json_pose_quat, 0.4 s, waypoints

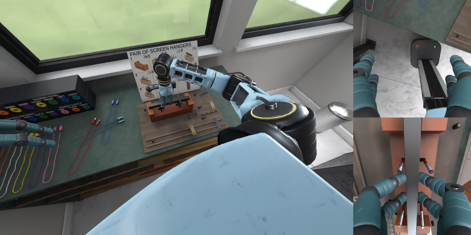R 480 -242 116, -2 3 -100, 95 -31 -3, 13, tips 19 -14 130, 19 15 131, -19 14 131, -19 -15 131. L 361 199 379, 0 0 -100, 0 -100 0, 112, tips 19 66 131, 19 -66 131, -19 -66 131, -19 66 131. Base. Head -36 58. Camera 109 -41 630, 42 -31 -85, -59 -81 0
{"right": {"position": [0.480, -0.242, 0.116], "rotation": [0.019, -0.808, -0.589, -0.002], "gripper": 0.013, "thumb": [0.019, -0.014, 0.130], "index": [0.019, 0.015, 0.131], "middle": [-0.019, 0.014, 0.131], "ring": [-0.019, -0.015, 0.131]}, "left": {"position": [0.361, 0.199, 0.379], "rotation": [0.001, 1.000, 0.000, -0.001], "gripper": 0.112, "thumb": [0.019, 0.066, 0.131], "index": [0.019, -0.066, 0.131], "middle": [-0.019, -0.066, 0.131], "ring": [-0.019, 0.066, 0.131]}, "base": [0.000, 0.000, 0.000], "head": [-0.632, 1.019]}

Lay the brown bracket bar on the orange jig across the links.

{"right": {"position": [0.480, -0.243, 0.112], "rotation": [0.009, -0.808, -0.589, 0.008], "gripper": 0.000, "thumb": [0.019, 0.013, 0.114], "index": [0.019, -0.027, 0.098], "middle": [-0.019, -0.029, 0.098], "ring": [-0.019, 0.028, 0.099]}}
